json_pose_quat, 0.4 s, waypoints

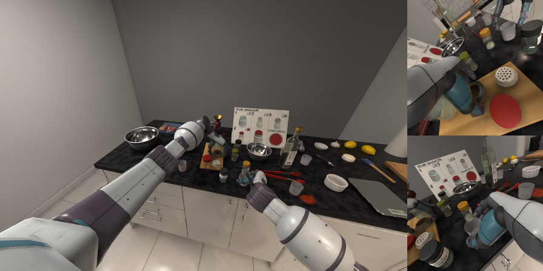R 713 10 962, 47 56 -68, 77 -64 0, 63, tips 21 16 154, 30 99 155, 6 99 154. L 895 222 941, 0 0 -100, -23 97 0, 83, tips 21 -6 153, 30 -110 155, 6 -109 154. Base. Camera 136 33 1554, 80 31 -51, 37 -93 0
{"right": {"position": [0.713, 0.010, 0.962], "rotation": [0.168, -0.830, -0.388, -0.364], "gripper": 0.063, "thumb": [0.021, 0.016, 0.154], "index": [0.030, 0.099, 0.155], "middle": [0.006, 0.099, 0.154]}, "left": {"position": [0.895, 0.222, 0.941], "rotation": [0.000, -0.115, 0.993, 0.001], "gripper": 0.083, "thumb": [0.021, -0.006, 0.153], "index": [0.030, -0.110, 0.155], "middle": [0.006, -0.109, 0.154]}, "base": [0.000, 0.000, 0.000]}

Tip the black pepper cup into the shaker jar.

{"right": {"position": [0.713, 0.010, 0.963], "thumb": [0.022, 0.015, 0.154], "index": [0.030, 0.100, 0.155]}, "left": {"position": [0.894, 0.221, 0.942], "rotation": [0.001, -0.115, 0.993, -0.001], "gripper": 0.050, "thumb": [0.021, -0.017, 0.153], "index": [0.030, -0.096, 0.155], "middle": [0.006, -0.099, 0.155]}}
